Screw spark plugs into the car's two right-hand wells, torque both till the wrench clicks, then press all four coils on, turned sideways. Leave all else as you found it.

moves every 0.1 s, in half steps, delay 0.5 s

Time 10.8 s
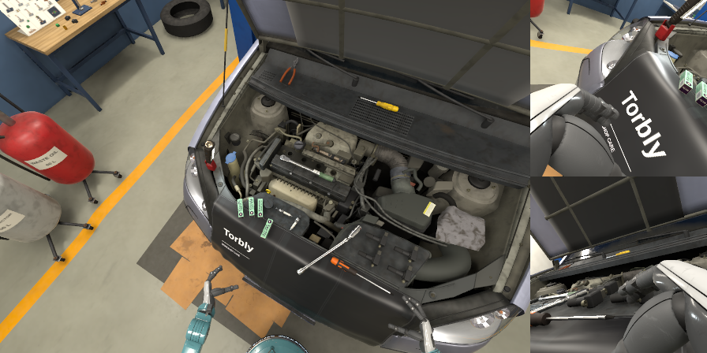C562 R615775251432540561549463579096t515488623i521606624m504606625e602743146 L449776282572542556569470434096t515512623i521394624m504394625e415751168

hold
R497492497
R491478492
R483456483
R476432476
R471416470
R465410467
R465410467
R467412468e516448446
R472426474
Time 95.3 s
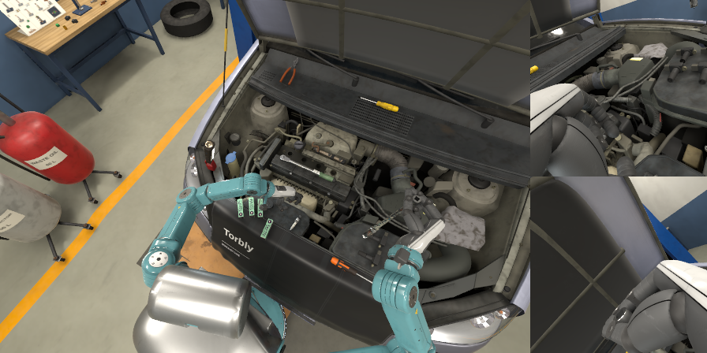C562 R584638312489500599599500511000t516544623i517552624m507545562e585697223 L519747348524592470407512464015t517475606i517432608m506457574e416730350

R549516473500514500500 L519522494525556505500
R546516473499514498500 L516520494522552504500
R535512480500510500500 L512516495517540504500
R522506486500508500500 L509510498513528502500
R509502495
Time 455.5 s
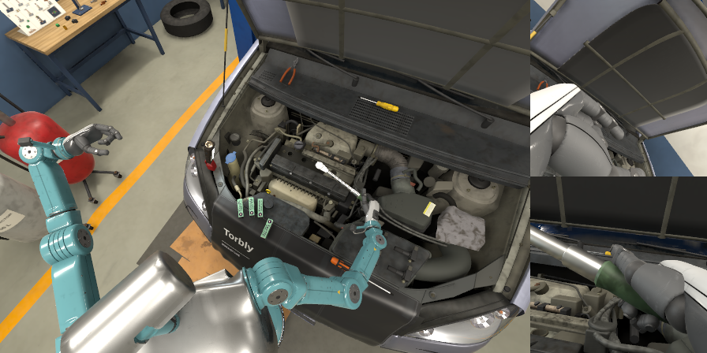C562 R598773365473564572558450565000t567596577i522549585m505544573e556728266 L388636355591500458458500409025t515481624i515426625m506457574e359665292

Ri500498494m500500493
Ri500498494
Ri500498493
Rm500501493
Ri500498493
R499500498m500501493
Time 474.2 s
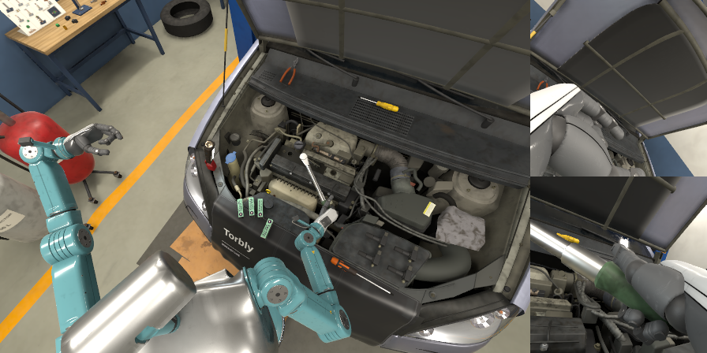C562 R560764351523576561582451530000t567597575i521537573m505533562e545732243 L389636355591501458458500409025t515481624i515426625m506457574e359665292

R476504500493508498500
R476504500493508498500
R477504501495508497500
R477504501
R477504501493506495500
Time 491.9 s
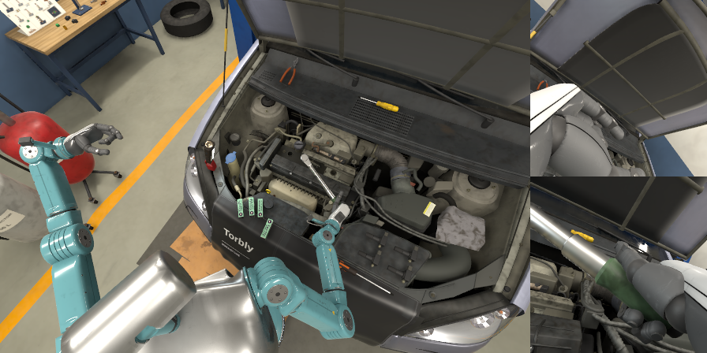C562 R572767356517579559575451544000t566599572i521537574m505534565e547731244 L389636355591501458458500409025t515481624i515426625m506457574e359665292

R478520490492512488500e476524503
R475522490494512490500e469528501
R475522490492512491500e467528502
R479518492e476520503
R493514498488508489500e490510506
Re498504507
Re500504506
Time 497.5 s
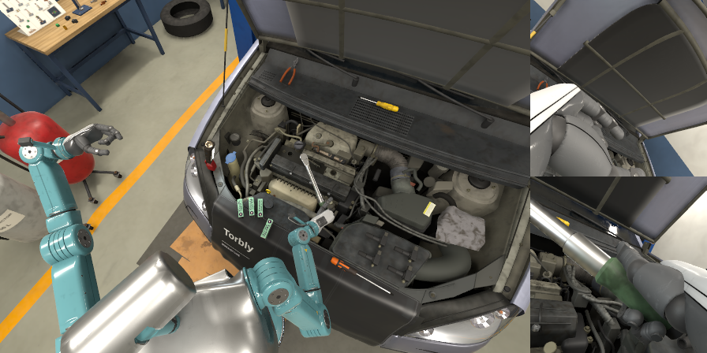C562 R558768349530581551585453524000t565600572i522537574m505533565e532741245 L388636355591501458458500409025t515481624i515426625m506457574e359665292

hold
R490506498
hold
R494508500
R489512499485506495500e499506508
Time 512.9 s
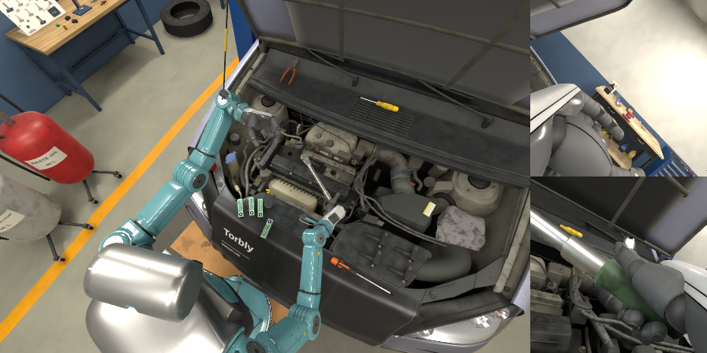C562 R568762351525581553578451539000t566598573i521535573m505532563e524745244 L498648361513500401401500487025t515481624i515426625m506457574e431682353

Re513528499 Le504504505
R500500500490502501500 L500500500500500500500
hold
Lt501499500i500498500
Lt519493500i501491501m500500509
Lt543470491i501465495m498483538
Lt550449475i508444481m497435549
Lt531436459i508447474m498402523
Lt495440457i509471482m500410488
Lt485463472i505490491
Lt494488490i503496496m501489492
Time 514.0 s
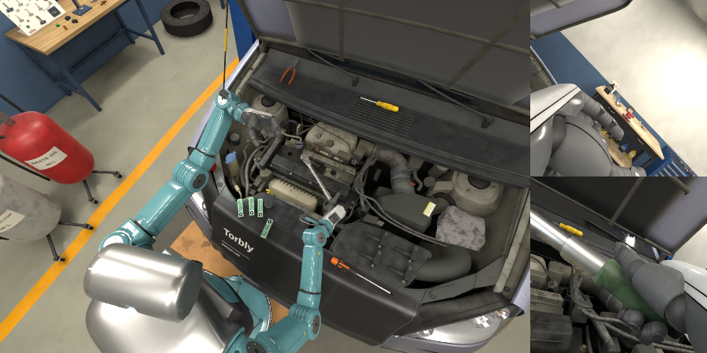C562 R567762351524582552579453539000t567598573i521535573m505532563e524744245 L498648361513500401401500487024t520479624i515423625m506457576e431682353

Lt499502502i496511510m500513510
Lt496518511i491543525m500555521
Lt484531513i491575525m501592495
Lt472542504i496574511m502584460
Lt470539494m502547454
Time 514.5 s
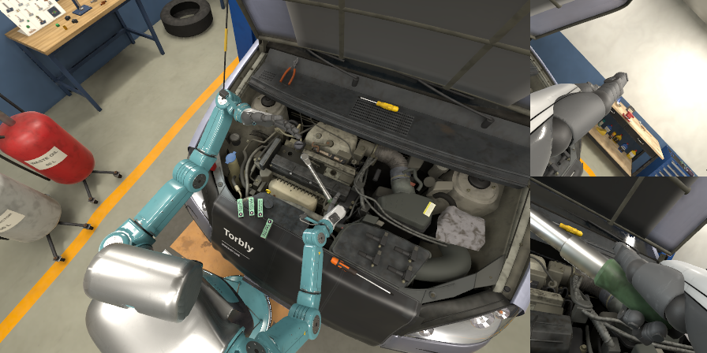C562 R568762351524582552579453539000t567598573i521535573m505532563e524744245 L498647361513500401401500487029t561401577i525362602m504351607e431682353

hold
Lt489512495i500505499
Lt495505499i500504499m500501494
Lt497504499
L505504503500498500500t498503499
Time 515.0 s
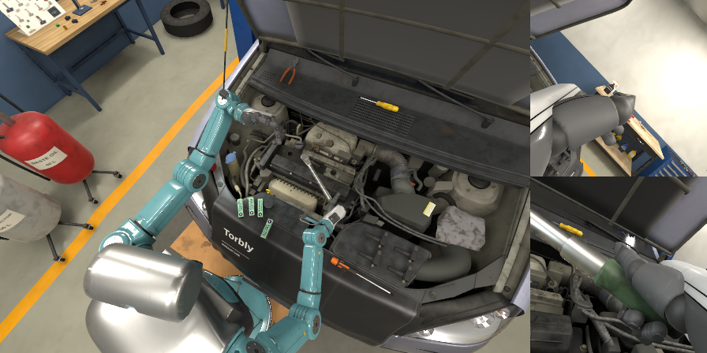C562 R568762351524582552579453539000t567598573i521535573m505532563e524744245 L498647361513500401401500487000t544427589i516430629m505444606e431682353

L515510508500492500500
L527520516503486500500i500501500
L538532522506478500500
L550546530507470502500e498530504
L561560540510466502500e496532501
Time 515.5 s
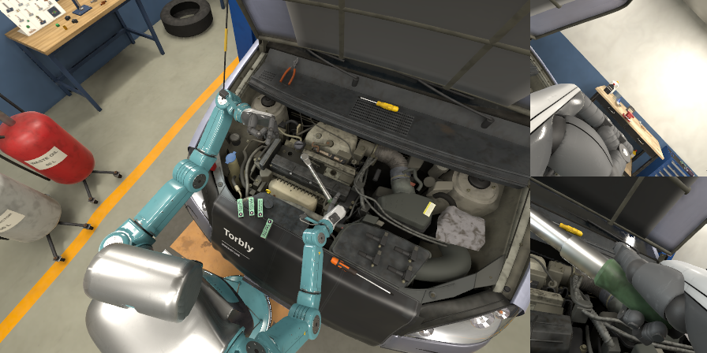C562 R568762351524582552579453539000t567598573i521535573m505532563e524744245 L498648361513500401401500487000t522454581i517451625m506457575e431682353

L566572548514460501500e496536501
L568584557520456501500e495540497
L567596561525452502500e496548498
L565610565531450502500e496554495
L559618568538450504500e492556491
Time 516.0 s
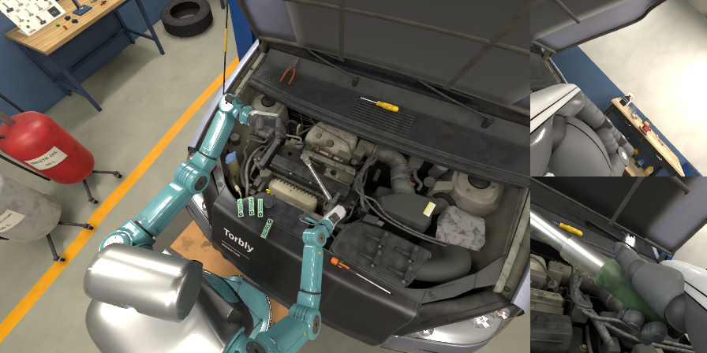C562 R568762351523582552579453539000t567598573i521535573m505532563e524744245 L507654366528504404404500472000t521456580i517452625m506457575e431685353

L549622566544450504500e491558492
L539624559551452503500e488564492
L531624550556458504500e487562488
L521620540559462504500e485560486
L512612526561466503500e484560485
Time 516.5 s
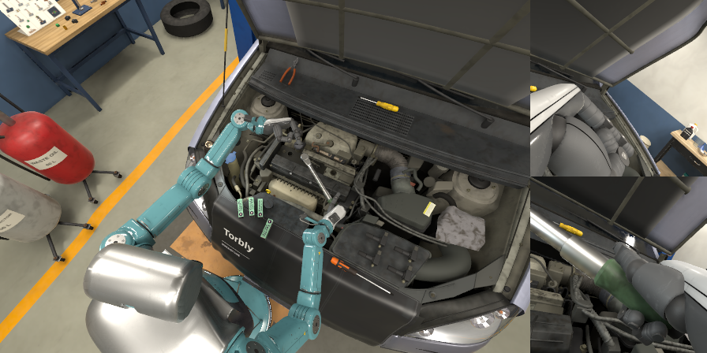C562 R567762351523582552579453539000t567598573i521535573m505532563e524744245 L525678381562521425422508438000t521456580i517452625m506457575e430695353

L505604512561472503500e481558482
L494586508562476501500e480554483
L479564510564478497500e473550487
L470544508564478494500e470544489
L466534498561482494500
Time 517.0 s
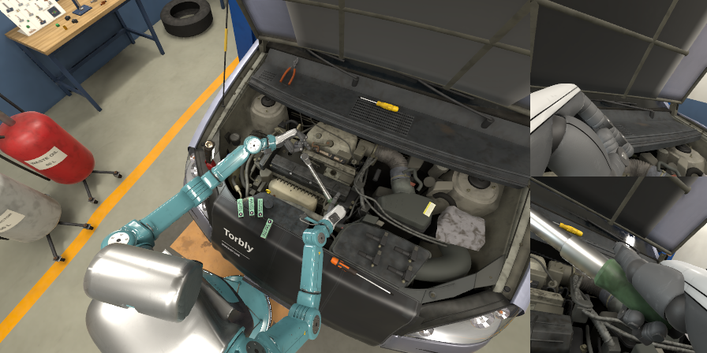C562 R568762351523582552579453539000t567598573i521535573m505532563e524744245 L536711397582549471450540423000t521456580i517452625m506457575e427710350

L467526486554486495500
L470522481546488495500
L473518478540490494500
L476514479533492495500e479520494
L480510480526494496500e483512499
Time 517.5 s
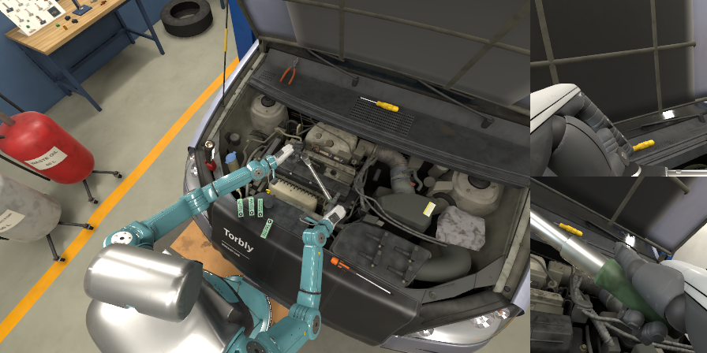C562 R567762351524582552579453539000t567598573i521535573m505532563e524744245 L533732402584551521465578448000t521456580i517452625m506457575e421724346

L485506486517496495500
L492504491510498496500
L496502495504500499500
hold
hold
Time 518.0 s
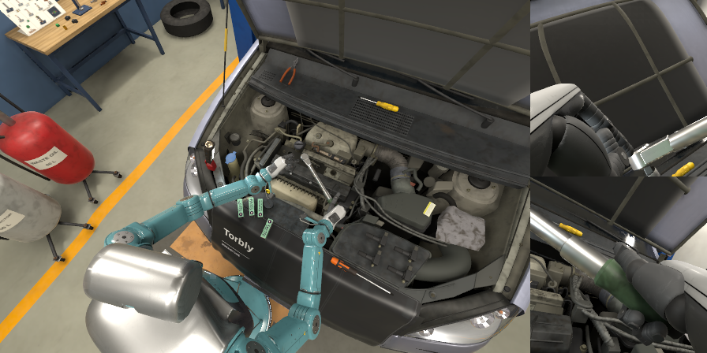C562 R567762351524582552579453539000t567598573i521535573m505532563e524744245 L525737398582533547473594481000t521456580i517452625m506457575e414732343

hold
hold
L501500502
hold
L501500502
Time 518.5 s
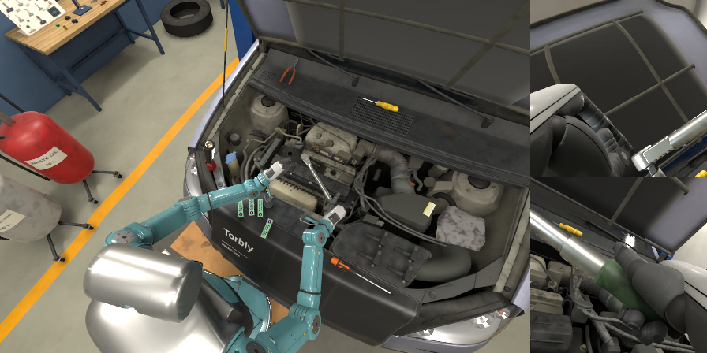C562 R567762351524582552579453539000t567598573i521535573m505532563e524744245 L523737396581527552475596490000t521456580i517452625m506457575e412734343

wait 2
R482512495495510497500
R467522489500518497500
R455526489502520499500
R453526488502522499500e451526498 L498500501
R450526491502522496500e459518499
R454524493502522496500e470512502
R469516495i500501492e483504502
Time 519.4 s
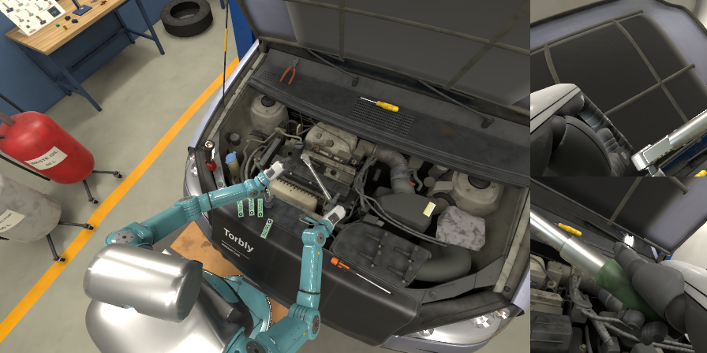C562 R566763350525581553580452536000t567598573i521535573m505532563e522745245 L523737396581527552475596490000t521456580i517452625m506457575e413733343

Re492502499
hold
R492502499492502494500
hold
hold
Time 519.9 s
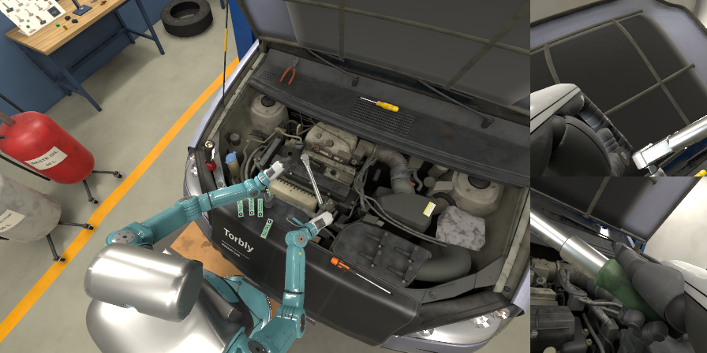C562 R556768348532577555586452517000t566598574i521535573m505532562e512751244 L523737396581527551475596489000t521456580i517452625m506457575e413733343

R513492502490496485500e523490490
R537482505487488479500e545482490
R548476509485484476500i501501492e547478490
R547476512486484478500e540478491
R544476514489484478500e540476497
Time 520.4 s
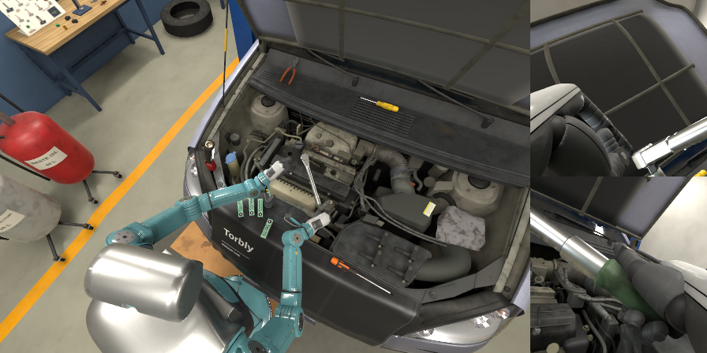C562 R555769348533577555587452514000t566598574i521535573m505532562e511751245 L523737396581527551475596489000t521456580i517452625m506457575e413733343

R544476517487484479500e540474497
R544474520487484479500e538472501
R543472521490484479500e534472502
R540474521490484479500e531472505
R540474524490482479500i500501492e531472508
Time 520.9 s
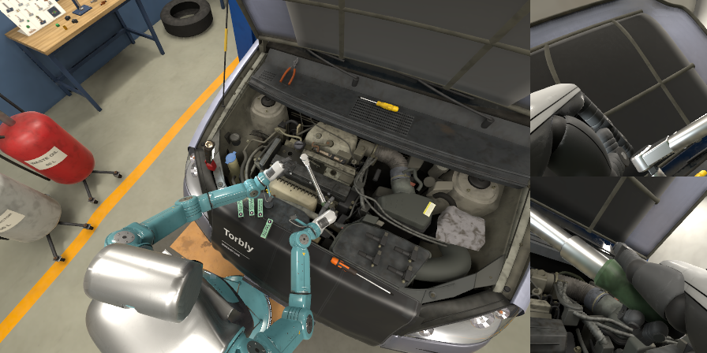C562 R563764349538573556577441524000t566598574i522535573m505532562e519748243 L523737396581527552475596489000t521456580i517452625m506457575e413733343

R539472527491482481500e527470513
R534474526503482482500e523472514
R520484517504490486500i500501492e515480511
R508496506i500501492
Ri500501492
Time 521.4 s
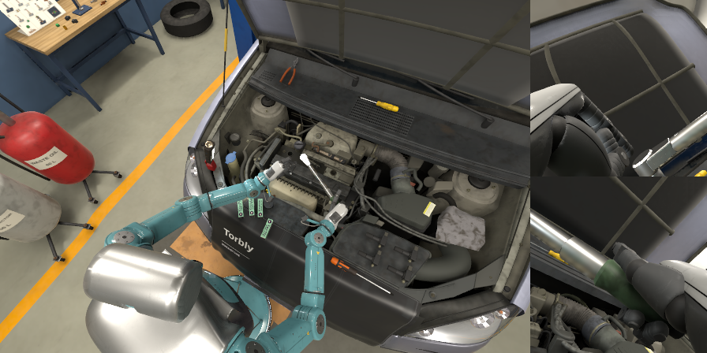C562 R574757354541569560562431537000t567598574i522535572m505532562e528742244 L523737396581527552475596489000t521456580i517452625m506457575e413733343

hold
hold
Ri501501492
hold
R501502502
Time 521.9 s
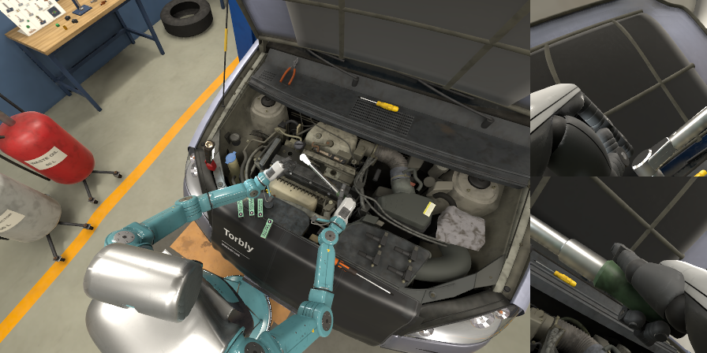C562 R581752359540562567549424542000t567597575i521534571m505532560e532737247 L523737396581527552475596489000t521456580i517452625m506457575e413733343

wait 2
L504496505497500505500
L509490508494498508500
L513484512491498514500
L517484514490498516500
L519488515492500512500
L517498514495500507500
L515506514
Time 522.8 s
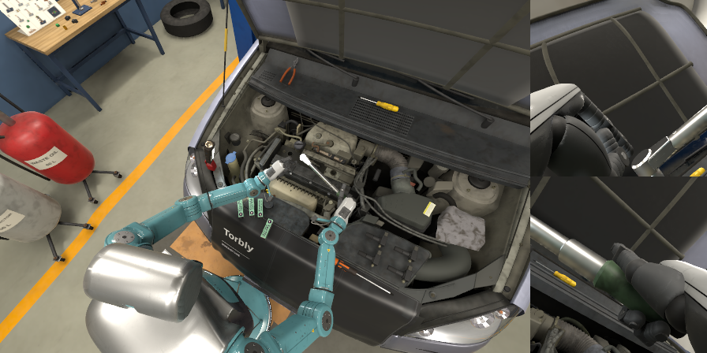C562 R581752360540562567549424542000t567597575i522534571m505531560e532737247 L523737397581529551473595488000t521456580i517452625m506457575e413733343

L513508512498498501500
L511506509
L508504506500500500500
hold
hold
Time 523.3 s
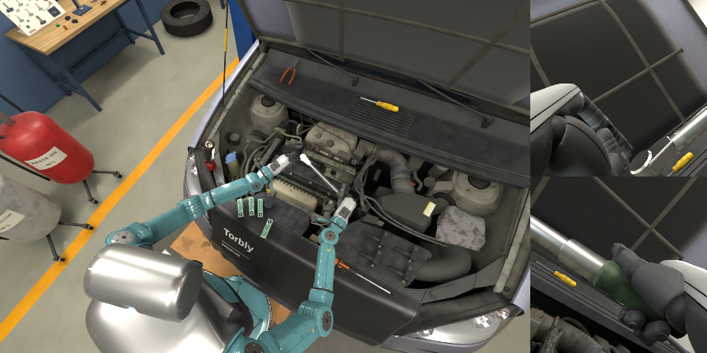C562 R581752360540562567549424542000t567597575i522534571m505531560e532737247 L528735400577540550464591482000t521456580i517452625m506457575e416731343

hold
hold
hold
L503504503
L504508505
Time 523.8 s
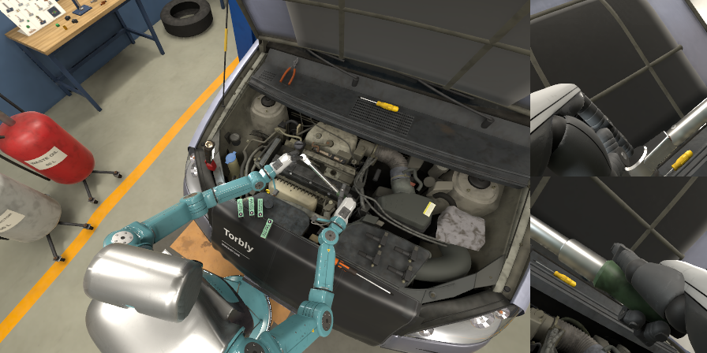C562 R581752360540562567549424542000t567597575i522534571m505531560e532737247 L530736402577541550464591481000t521456580i517452625m506457575e420727344

L504508505
L504508505
L504508505
L504510505
L504510505
L504512505
L504512505
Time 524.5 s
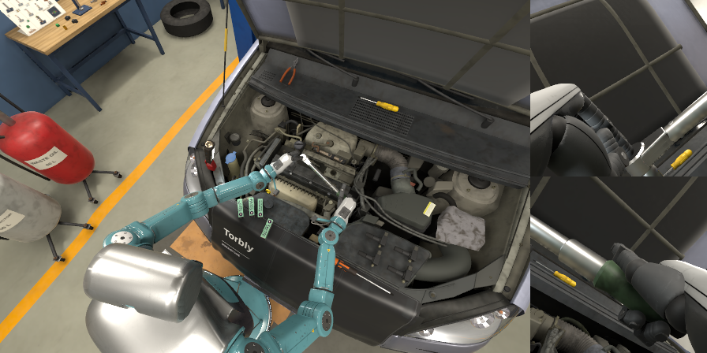C562 R581752360540562567549424542000t567597575i522534571m505531560e532737247 L530737403577540550464591481000t521456580i517452625m506457575e422726344

L504512505
L504514505
R501502502496500495500 Li500502499
hold
hold
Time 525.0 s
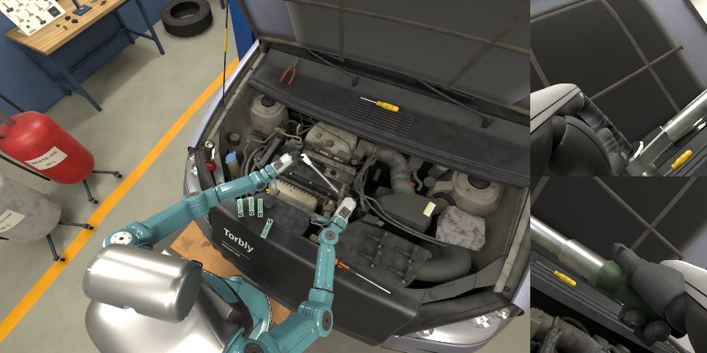C562 R581752359540563567549424542000t567597575i522534571m506531560e532737247 L531737403577540550465592482000t521456580i517451625m506457575e423725344

Li500501500
Li500500501
Li500501500
R498502501 Li501504499
R497504500
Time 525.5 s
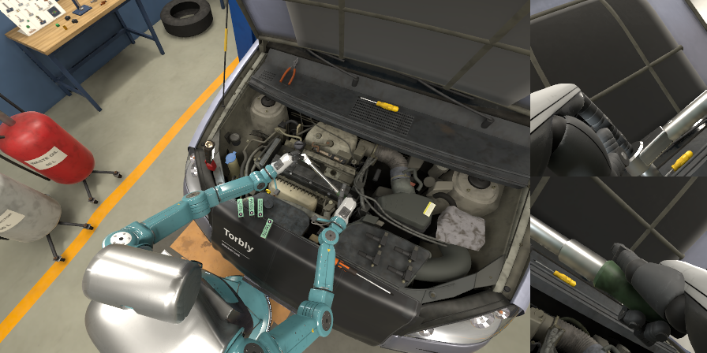C562 R581752359540563567549424542000t567597575i522534571m506531560e532736247 L531737403577539550465592482000t521456580i517451625m506457575e424724344

R488512492499508498500 L504514505i501504499
R476520484501514502500 L504516505i500504499
R469524479503516503500 Li500504499
R466524479504516502500
R474516486502512499500i500501491 L500516506
L498516504
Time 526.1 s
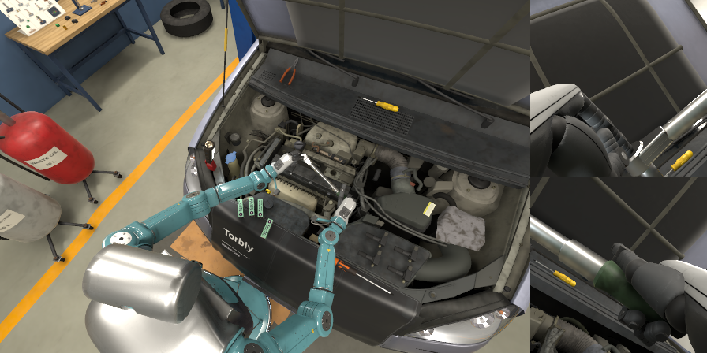C562 R581752359540563567549424542000t567597575i522534571m506531560e532737247 L531737403577539550465592482000t521456580i517451625m506457575e424724344

hold
L498514504
hold
Li500501500
R483500493 Li500499500
